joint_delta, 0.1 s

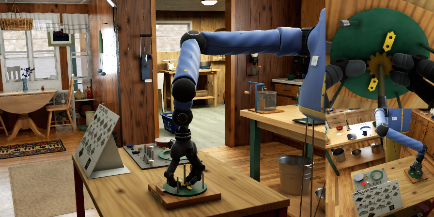R joints 93 6 -114 86 -66 5 -38, 761 108 884, -2 0 -100, -88 -47 2, 38, tips 0 -32 158, 15 28 160, -15 28 160. Torso joints 798. Base. Camera 1014 1394 1396, -13 -98 -17, -99 14 -3

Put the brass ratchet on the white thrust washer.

R500500500500500500500506t500498500i500504500m500503500 B500500500
